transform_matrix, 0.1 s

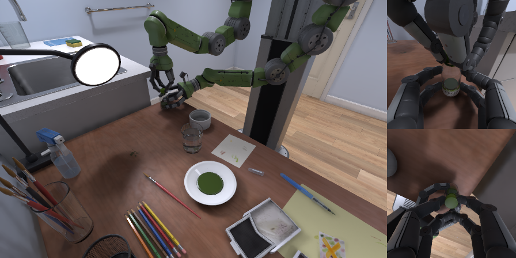R 544 -239 96, 1 0 -100, 52 -85 1, 17, tips 18 -17 146, 18 16 145, -18 5 145, -18 -4 145. L 555 -232 39, 93 -25 -25, -26 -96 0, 29, tips 18 22 146, 18 -23 146, -18 -24 146, -18 22 146. Camera 971 411 459, -54 -58 -62, -73 69 -1
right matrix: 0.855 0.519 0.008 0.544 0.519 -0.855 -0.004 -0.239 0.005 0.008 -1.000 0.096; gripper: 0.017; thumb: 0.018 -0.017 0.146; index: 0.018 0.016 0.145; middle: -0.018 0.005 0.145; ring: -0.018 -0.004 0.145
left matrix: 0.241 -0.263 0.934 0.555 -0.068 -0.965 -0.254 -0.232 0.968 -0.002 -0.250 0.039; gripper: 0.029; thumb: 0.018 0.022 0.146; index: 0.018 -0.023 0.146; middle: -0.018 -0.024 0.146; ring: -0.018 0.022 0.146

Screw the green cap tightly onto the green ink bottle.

right matrix: 0.859 0.511 0.007 0.545 0.511 -0.859 -0.003 -0.239 0.004 0.006 -1.000 0.095; gripper: 0.002; thumb: 0.019 0.011 0.131; index: 0.017 -0.023 0.122; middle: -0.018 -0.032 0.117; ring: -0.018 0.032 0.118
left matrix: 0.241 -0.258 0.936 0.555 -0.066 -0.966 -0.250 -0.232 0.968 -0.002 -0.250 0.038; gripper: 0.015; thumb: 0.018 0.008 0.140; index: 0.018 0.001 0.137; middle: -0.018 0.001 0.136; ring: -0.018 -0.001 0.138
